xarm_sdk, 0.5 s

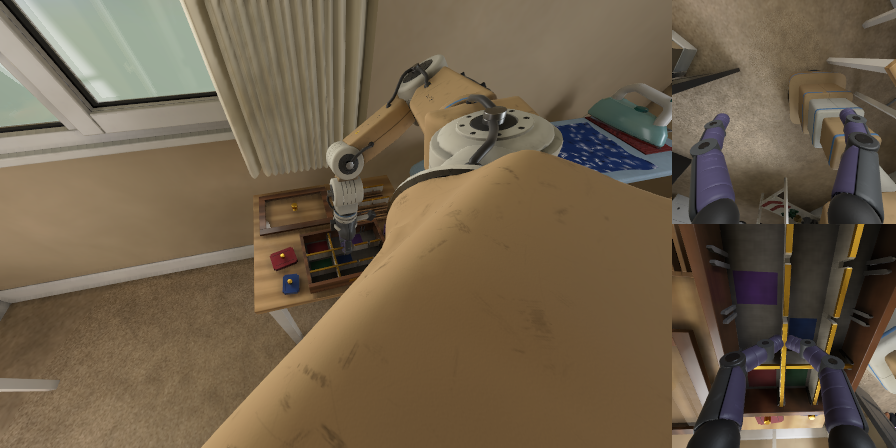R 223 -381 45, -4 4 -100, -72 69 5, 0, tips 0 -8 145, 0 8 146. L 330 290 320, 0 0 -100, 0 -100 0, 126, tips 0 75 146, 0 -74 147. Base. Head -58 54. Camera 56 -63 655, 31 -50 -81, -85 -53 0
right.set_servo_cartesian([223.4, -381.4, 44.7, 177.0, 0.2, -134.0])
right.set_gripper_position(0)
right.move_thumb(0.0, -7.5, 145.2)
right.move_index(0.0, 7.6, 145.9)
left.set_servo_cartesian([329.6, 289.9, 320.4, -180.0, 0.1, 0.1])
left.set_gripper_position(850)
left.move_thumb(0.0, 74.6, 146.0)
left.move_index(0.0, -74.0, 146.6)
base.move(0.0, 0.0, 0.0)
head.move(-58.0, 53.7)

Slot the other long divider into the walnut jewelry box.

right.set_servo_cartesian([224.3, -380.6, 45.0, 177.1, 0.2, -134.0])
right.move_thumb(0.0, -6.0, 144.1)
right.move_index(0.0, 4.6, 144.3)
left.set_servo_cartesian([329.8, 290.0, 320.3, -180.0, 0.1, 0.1])
head.move(-57.9, 53.7)
